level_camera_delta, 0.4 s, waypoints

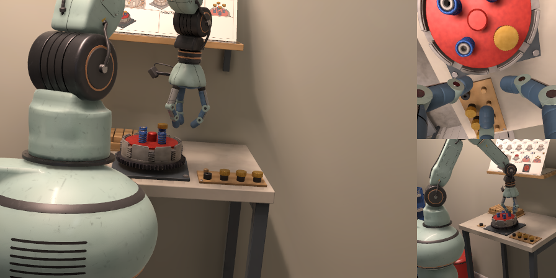R -36 298 1396, -1 100 -1, 66 1 76, 36, tips 0 -26 147, 22 13 147, -22 13 146. Base. Camera 431, 2 24 97, 100 -9 0

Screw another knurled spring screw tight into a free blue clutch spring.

R551532474500415500500t500500500i500500500m500500500 B500500500
